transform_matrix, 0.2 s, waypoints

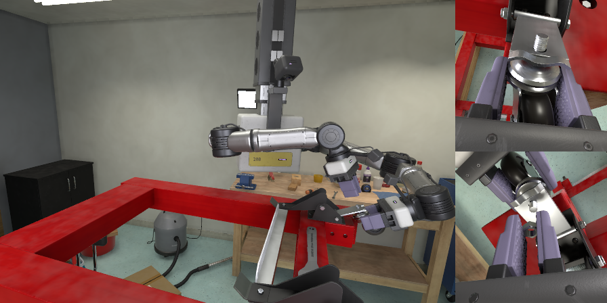R 589 123 1363, 15 40 -90, 71 -68 -18, 14. L 606 162 1284, -32 -85 -42, -93 36 0, 44. Base. Camera 1257 -275 1607, -98 6 -20, 5 100 3
right matrix: 0.690 0.708 0.152 0.589 0.613 -0.682 0.398 0.123 0.385 -0.181 -0.905 1.363; gripper: 0.014
left matrix: -0.154 -0.934 -0.324 0.606 -0.394 0.358 -0.847 0.162 0.906 -0.003 -0.423 1.284; gripper: 0.044
base: 0.000 0.000 0.000

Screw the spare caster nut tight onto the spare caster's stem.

right matrix: 0.690 0.708 0.152 0.591 0.614 -0.682 0.397 0.125 0.385 -0.181 -0.905 1.354; gripper: 0.000
left matrix: -0.156 -0.933 -0.324 0.606 -0.397 0.360 -0.844 0.161 0.904 -0.003 -0.427 1.285; gripper: 0.034
